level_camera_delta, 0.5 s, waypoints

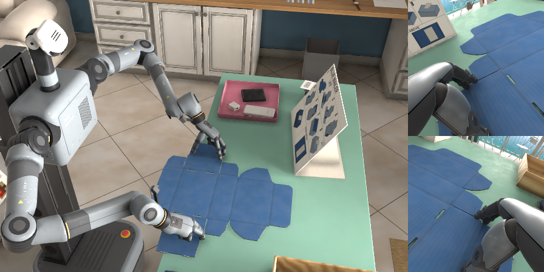R -88 1183 921, 0 95 31, 99 5 -15, 96, tips 17 -11 122, 29 104 124, 6 108 124, -13 40 67. L -6 1182 1315, -13 94 -30, -97 -5 25, 96, tips 17 11 122, 29 -104 124, 6 -105 125, -13 -40 67. Base. Camera 1985, -1 64 77, 100 2 0

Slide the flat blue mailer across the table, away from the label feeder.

R491502503500500501500t500500500i500500500m500496501r500500500 L489502503500501501500t500500500i500500500m500501500r500500500 B500500500
